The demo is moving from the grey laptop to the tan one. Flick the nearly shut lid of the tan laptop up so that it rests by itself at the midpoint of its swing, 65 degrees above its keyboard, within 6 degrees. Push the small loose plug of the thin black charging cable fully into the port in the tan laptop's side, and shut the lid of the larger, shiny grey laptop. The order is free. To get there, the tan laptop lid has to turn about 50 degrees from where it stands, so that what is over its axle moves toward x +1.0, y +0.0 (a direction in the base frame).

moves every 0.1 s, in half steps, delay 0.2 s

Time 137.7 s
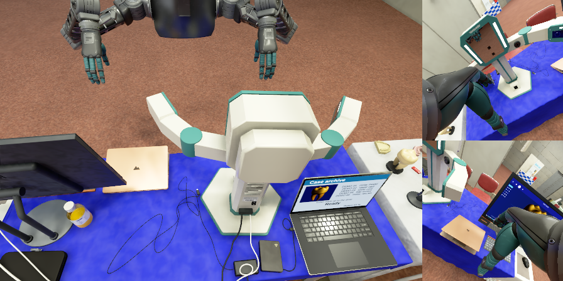C550 R400627443500600501511501401096t515488623i521606624m504606625r487607622e343630519 L548620448500600500489500599096t515512623i521394624m504394625r487393622e589623533

hold
Lm500502500
Li498500500m500519499r500511501
Li496500500m500544485r500542494
Li495500500m501554462r502563467
Lm502539457r503549448
Li498500500m502516470r502521457
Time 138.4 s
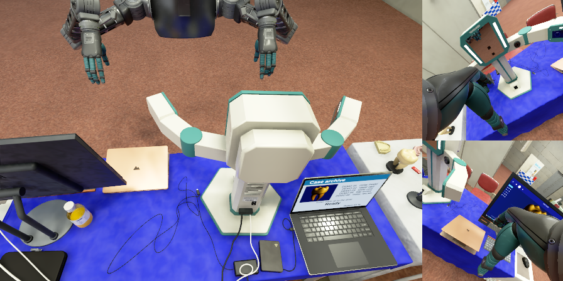C550 R400627443500600501511501401096t515488623i521606624m504606625r487607622e343630519 L548620448500600500489500599080t515512623i517394624m505440608r488439612e589623533

Lm501504488r501502478
Lm500501494r500500492
Lt500499500i500501500m500500496
L498514506500502500500t500488501i500511501
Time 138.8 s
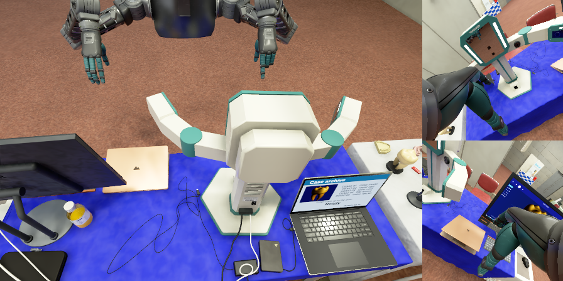C550 R400627443500600501511501401096t515488623i521606624m504606625r487607622e343630519 L548620448500600500489500599072t515512623i515395624m506456577r490460567e589623533

L495538514500508500500t500485501i500513501
L492562521499512502500t500487498i500515494
L490580528497516500500t500489492i500514486
L488590531497518500500t501488484i501513484
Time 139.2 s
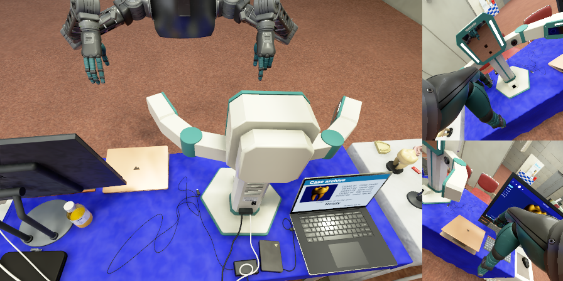C550 R400627443500600501511501401096t515488623i521606624m504606625r487607622e343630519 L547627450500600499494501600049t515497624i515410624m506456575r490460566e592627537

L487592532499518502500t501490485i501510489
L488590531499518502500t500489490i501510496
L488590531497518500500t499495498i500502498m500500499
L488592531497518500500t500489497i501509497m500500497r500499498
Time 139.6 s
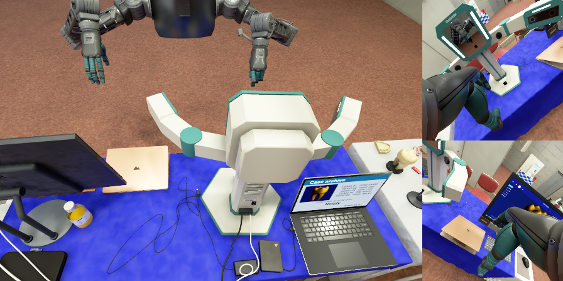C550 R400627443500600501511501401096t515488623i521606624m504606625r487607622e343630519 L545647457499600497508503600027t516483607i516426608m506456575r490460566e598634550

L490592532499518502500t500497499i500502500m500501500r500499500e518506551
L489586529499518502500m500500501r500500501e517502549
L490578528497516500500t501501501
L491566523499512502500t501496499i501506498m500500499r500500499
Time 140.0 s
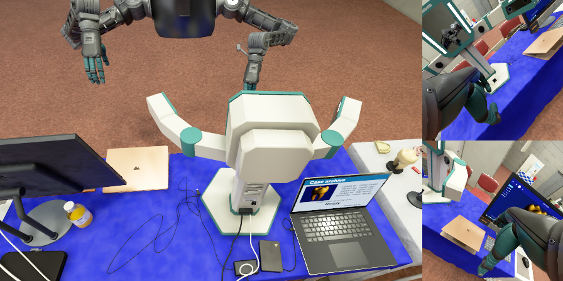C550 R400627443500600501511501401096t515488623i521606624m504606625r487607622e343630519 L543664463499600496520504598017t516476606i517431607m506457574r490459565e601636558

L492552519499510502500t501489496i502513495m500500497r500500497
L496534512500508500500t500500501i500499501m500500501r501500500
Lm500500502r500500501
L500502500500500500500m500500502
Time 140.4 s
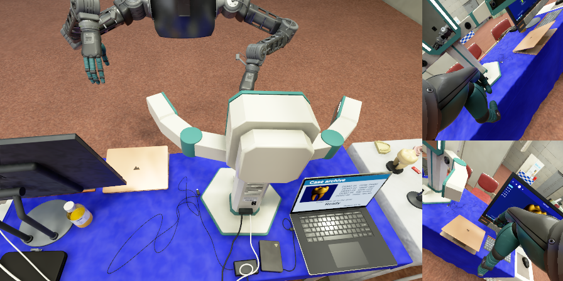C550 R400627443500600501511501401096t515488623i521606624m504606625r487607622e343630519 L541678467498600495529505596008t517470604i518439604m506457572r490460564e603637565

Lt500502500
L500500500
R500504500 L500504500
R500514500e500514500 L500514500e500512500
R500526500e500528500 L500526500e500526500
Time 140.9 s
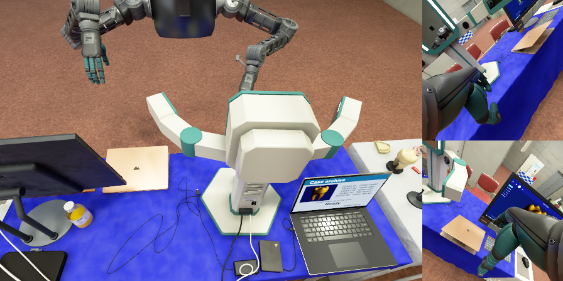C550 R400627443500600501511501401096t515488623i521606624m504606625r487607622e343630519 L541679468498600495529505595017t517475606i517431608m506457574r490460566e603637566

R500538500e500536500 L500538500e500536500
R500546500e498540503 L500548500e500540500
R500548500e498544503 L500548500e500542500
R500546500e499544502 L500544500e500544500
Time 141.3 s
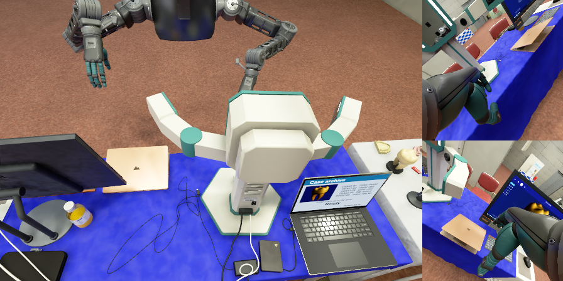C550 R400634443500600501511501401096t515488623i521606624m504606625r487607622e343637519 L541686468498600495529505595017t517475606i517431608m506457574r490460566e603645566

R500542500e500542500 L500540500e500544500
R500542500e500544500 L500544500e500544500
R500542500e500544500 L500544500e500544500
R500544500e500544500 L500544500e500544500
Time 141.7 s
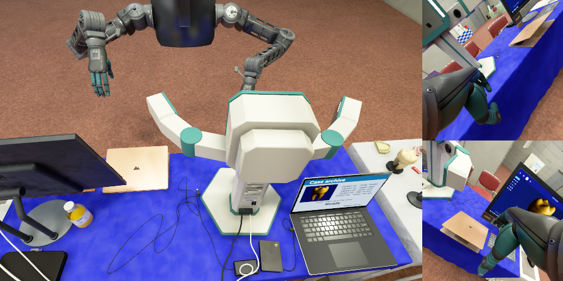C550 R400644443500600501511501401096t515488623i521606624m504606625r487607622e343647519 L541696468498600495529505595017t517475606i517431608m506457574r490460566e603654566

R500542500e500542500 L500540500e500542500
R500542500e500542500 L500540500e500542500
R500540500e500542500 L500540500e500542500
R500540500e501542498 L500540500e500542500
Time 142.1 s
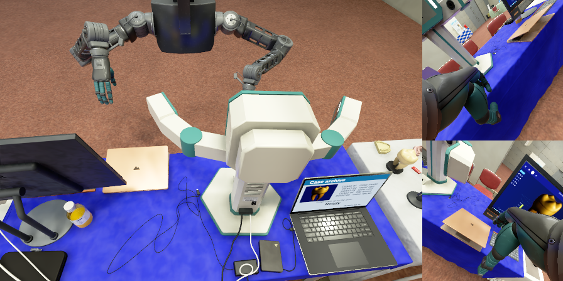C550 R400652443500600501511501401096t515488623i521606624m504606625r487607622e343654519 L541704468498600495529505595017t517475606i517431608m506457574r490460566e603661566

R500540500e501542498 L500540500e500540500
R500534500e501538498 L500536500e500538500
R500524500e503530495 L500524500e501532498
R500510500
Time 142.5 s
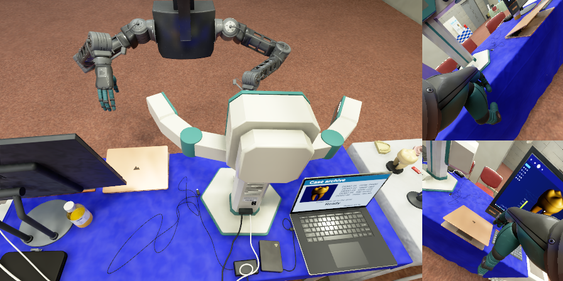C550 R400662443500600501511501401096t515488623i521606624m504606625r487607622e343665519 L541714468498600495529505595017t517475606i517431608m506457574r490460566e603673566

L500502500
hold
hold
hold
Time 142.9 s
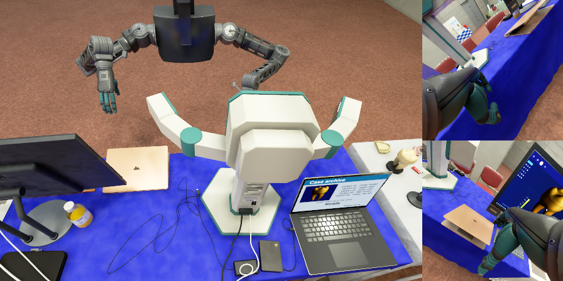C550 R400664443500600501511501401096t515488623i521606624m504606625r487607622e343667519 L541716468498600495529505595017t517475606i517431608m506457574r490460566e603675566

hold
B505500493
B515500479
B527500463
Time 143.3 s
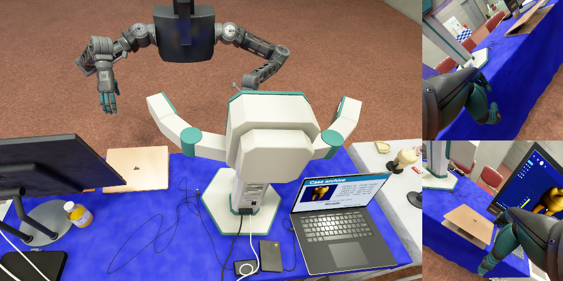C550 R400664443500600501511501401096t515488623i521606624m504606625r487607622e343667519 L541716468498600495529505595017t517475606i517431608m506457574r490460566e603675566

B537501450
B545503439
B549505433
B549507431
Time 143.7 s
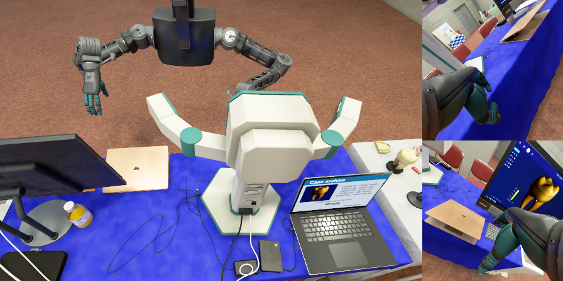C550 R381664439500600500496500400096t515488623i521606624m504606625r487607622e336667522 L523716442498600495543505590017t517475606i517431608m506457574r490460566e600675530

B546509433
B541511438
B534511447
B525509460
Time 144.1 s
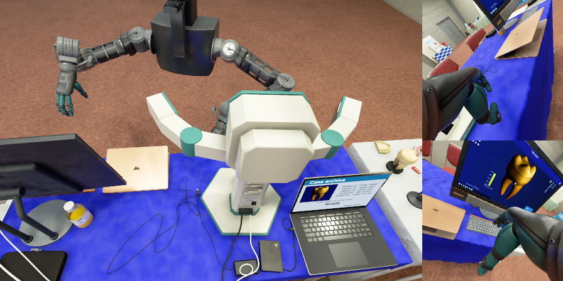C550 R357664437500600500476500403096t515488623i521606624m504606625r487607622e330667529 L498716412497600496561505579017t517475606i517431608m506457574r490460566e590675483

B515506476
B505502491
hold
hold
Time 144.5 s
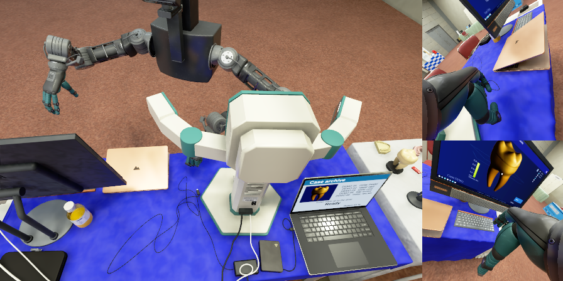C550 R349664439500600500468500405096t515488623i521606624m504606625r487607622e330667532 L487716401497600496567505574017t517475606i517431608m506457574r490460566e585675465

hold
hold
hold
hold
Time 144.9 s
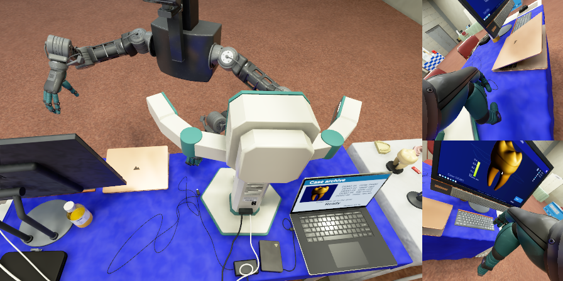C550 R350664440500600501468501405096t515488623i521606624m504606625r487607622e330667532 L487716403496600496567505574017t517475606i517431608m506457574r490460566e585675466

L501502498
L503504482
L505510465500498500500
L507516444499496502500
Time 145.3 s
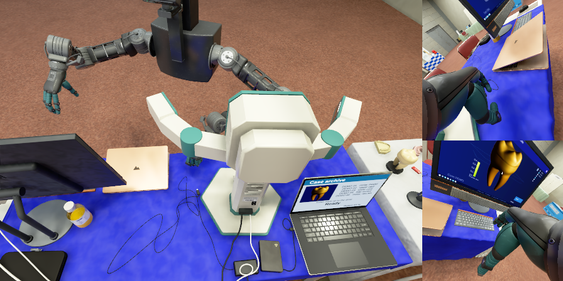C550 R350664440500600501468501405096t515488623i521606624m504606625r487607622e330667532 L487717401496600496567505574017t517475606i517431608m506457574r490460566e585675465

L512520428499494502500
L512522420
L512522420497496500500
L512520428497494500500
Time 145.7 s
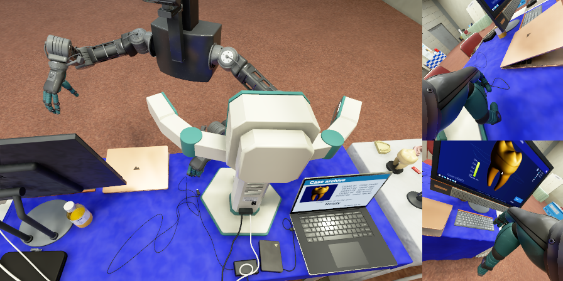C550 R350664439500600501468501405096t515488623i521606624m504606625r487607622e330667532 L490721387496600496564506576017t517475606i517431608m506457574r490460566e579679461

L511518439
L508514454498496499500
L505510469
L501504484
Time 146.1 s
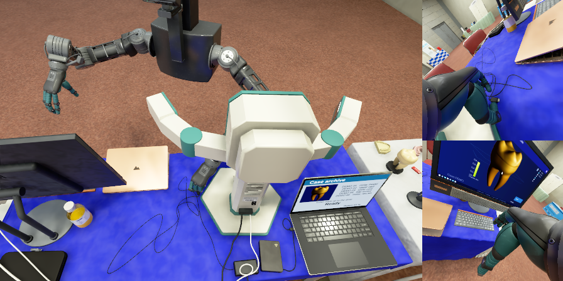C550 R349664439500600501468501405096t515488623i521606624m504606625r487607622e330667532 L492725373496600495562506578017t517475606i517431608m506457574r490460566e573682457

hold
hold
hold
L500502500
L499506502
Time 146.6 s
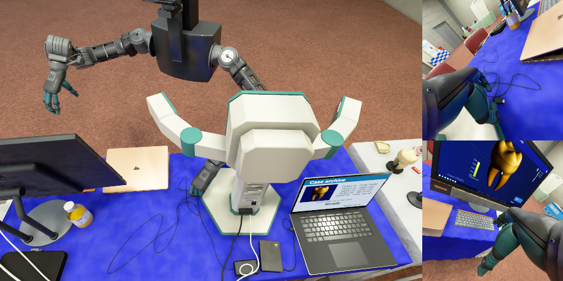C550 R350664439500600501468501405096t515488623i521606624m504606625r487607622e330667532 L492725371496600495562506579017t517475606i517431608m506457574r490460566e572683457

L499510502
L499512502
L499512502
L499510502
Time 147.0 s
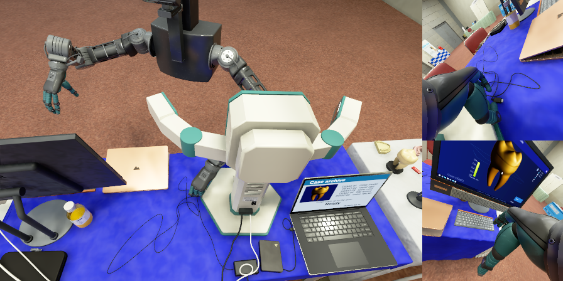C550 R349664439500600501468501405096t515488623i521606624m504606625r487607622e330667532 L492726371496600495561507579017t517475606i517431608m506457574r490460566e572683457

L499510502
L499510502
L500510500
L500510500
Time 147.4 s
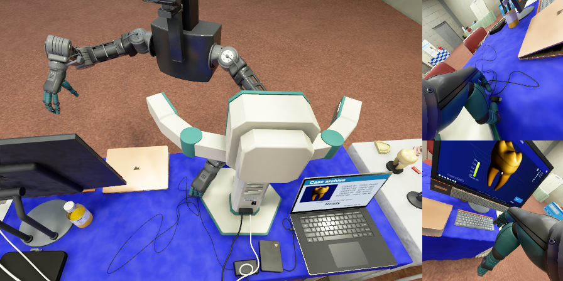C550 R349664439500600501468501405096t515488623i521606624m504606625r487607622e330667532 L492729371496600495562507579017t517475606i517431608m506457574r490460566e572684457

L500510500
L500510500
L500510500
L500510500
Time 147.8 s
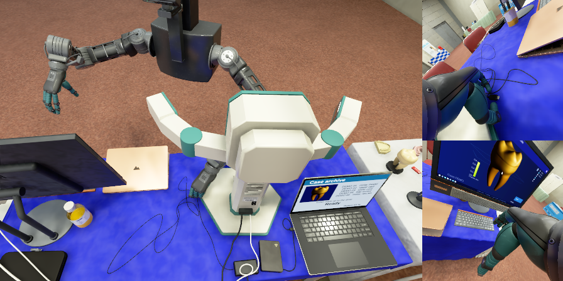C550 R349664439500600501468501405096t515488623i521606624m504606625r487607622e330667532 L492731371496600495562506579017t517475606i517431608m506457574r490460566e572685457

L500512500
L500512500
L502500501
Lt500501501
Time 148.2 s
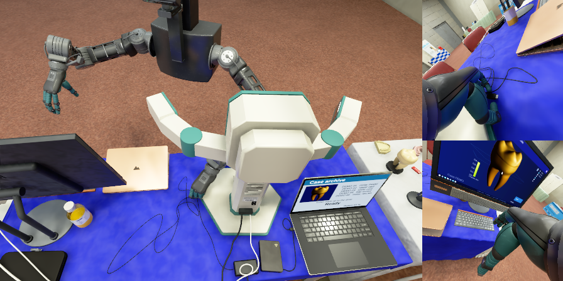C550 R350664439500600501468501405096t515488623i521606624m504606625r487607622e330667532 L492733371496600495562507579016t517475605i517431608m506457574r490460566e572685457

Lt500501501
L500500500
hold
hold
hold
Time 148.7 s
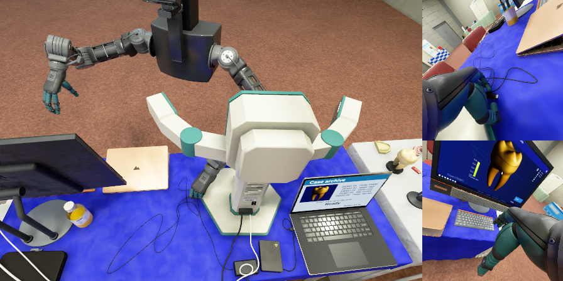C550 R349664439500600501468501405096t515488623i521606624m504606625r487607622e330667532 L492732371496600495562506579017t517476606i517431608m506457574r490460566e572685457

L498496496505508496500t500495500i500505500
L499494492510514492500
L497494490506516495500i501505500
L498496496501512498500i501505500
L502498501500506500500t500499500i500505500
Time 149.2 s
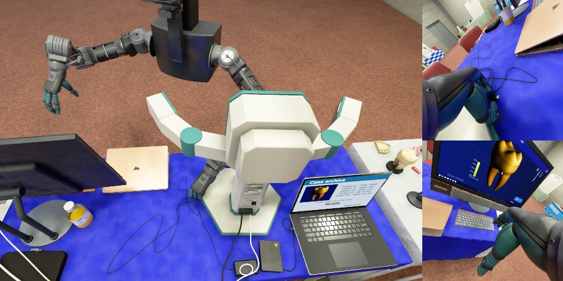C550 R349664439500600501468501405096t515488623i521606624m504606625r487607622e330667532 L491732371499600499567501574011t517472606i517435608m506457574r490460566e569685455

L502500501t500498500i500505500
Lt500497500i500505500
Lt501496500i501505500
Lt501496500i501505500
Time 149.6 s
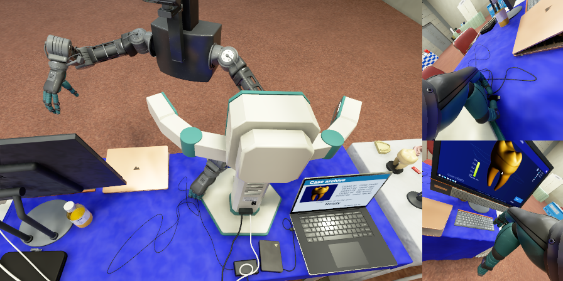C550 R350664440500600501468501405096t515488623i521606624m504606625r487607622e330667532 L491731371499600500570501571006t517469606i518441608m506457574r490460566e569685455

Lt500498500i501506500
Lt500499499i500503498m500500499
Lt500497497i501504496m500500497r500500498
Lt500494496i501506495r500500497
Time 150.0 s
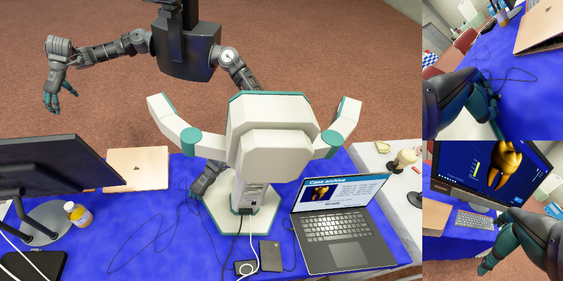C550 R350664439500600501468501405096t515488623i521606624m504606625r487607622e330667532 L491731370499600499570501571002t518468607i519444610m506457574r490460566e569685455

L499494502m500500497r500500497
L496484502m500500497r500500497
L489476505500492500500m500500497r500500497
L483476507500484500500m500500497
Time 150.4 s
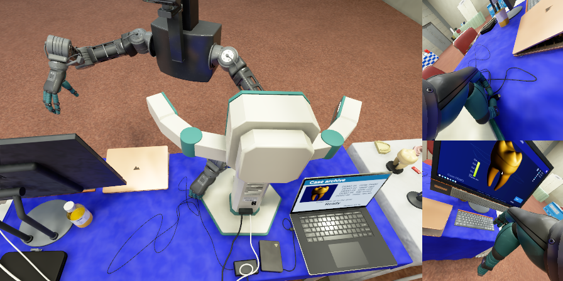C550 R350664439500600501468501405096t515488623i521606624m504606625r487607622e330667532 L491731371499600500570501571002t518467606i518443609m506457571r490460563e569685455

L475484512501476498500m500500497r500499497
L469494513500468500500
L468500514500464500500m500500497r500499497
L468502514500464500500
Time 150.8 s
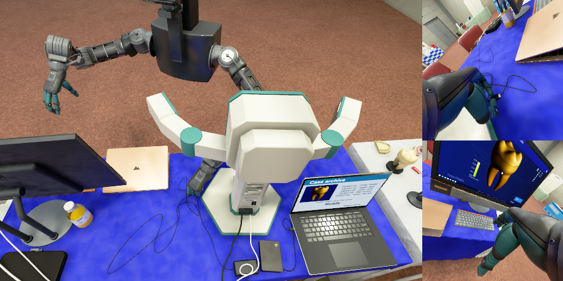C550 R350664439500600501468501405096t515488623i521606624m504606625r487607622e330667532 L488727372500600500562500579002t518467606i518443609m506456567r490459560e568684454

L469500513498464499500
L469500513498464499500m500499498r500499499
L469500513500464500500
L469500513500464500500
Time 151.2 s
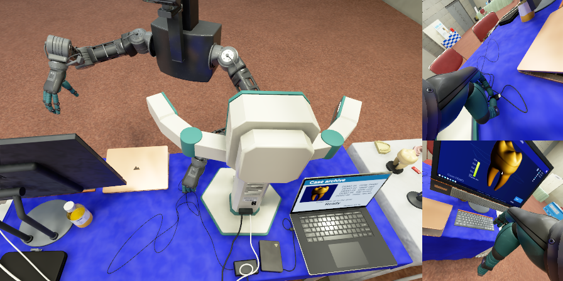C550 R350664439500600501468501405096t515488623i521606624m504606625r487607622e330667532 L480727375500600499535501594002t518467606i518443609m507456564r490458557e562688452

L469498513500464500500
L469498513500466500500e459508486
L469500513498466499500
L469502513498466499500
